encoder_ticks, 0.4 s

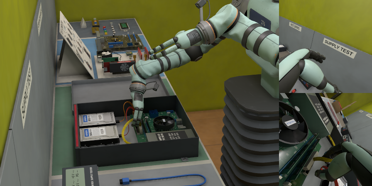R joints 34 30 -36 79 88 -66 -46, 504 -113 55, 25 3 -97, 9 99 6, 27, tips 13 19 105, 18 59 105, 4 60 105. L joints 43 86 -17 134 69 -91 166, 482 295 488, 76 -47 -45, -54 -84 -4, 81, tips 13 10 103, 18 -89 104, 3 -89 105. Torso joints 357. Base. Camera 705 1477 898, -13 -90 -41, -99 15 -2
2440,2393,1641,2947,3054,1297,1522,27,13,19,105,18,59,105,4,60,105,2535,3029,1857,3576,2831,1013,3941,81,13,10,103,18,-89,104,3,-89,105,357,0,0,2048

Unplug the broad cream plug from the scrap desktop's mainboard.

2439,2407,1626,2980,3067,1265,1572,63,13,1,105,18,78,105,4,78,105,2535,3029,1858,3576,2831,1014,3941,81,13,10,103,18,-89,104,3,-89,105,357,0,0,2048
